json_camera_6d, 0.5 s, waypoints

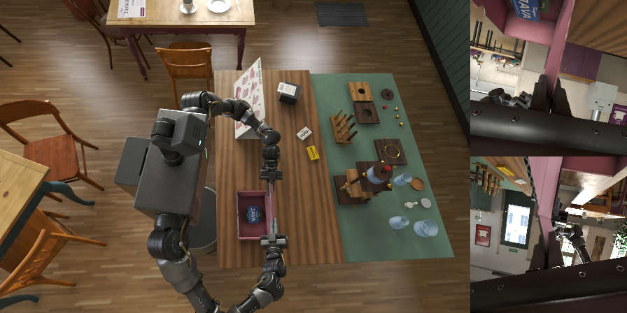R 177 297 1176, 9 -75 65, -94 16 30, 2. L 180 189 1310, -1 100 4, 100 0 7, 9. Base. Camera 2249, 4 -38 -92
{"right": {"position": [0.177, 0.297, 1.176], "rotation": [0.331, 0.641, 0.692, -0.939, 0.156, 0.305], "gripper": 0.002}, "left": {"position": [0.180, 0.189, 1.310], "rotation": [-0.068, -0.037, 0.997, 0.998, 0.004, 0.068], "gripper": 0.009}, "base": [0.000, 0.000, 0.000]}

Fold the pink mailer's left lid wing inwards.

{"right": {"position": [0.161, 0.303, 1.188], "rotation": [0.757, 0.510, 0.408, -0.607, 0.318, 0.728], "gripper": 0.000}, "left": {"position": [0.182, 0.188, 1.311], "rotation": [-0.083, -0.034, 0.996, 0.997, -0.004, 0.083], "gripper": 0.000}, "base": [0.000, 0.000, 0.000]}
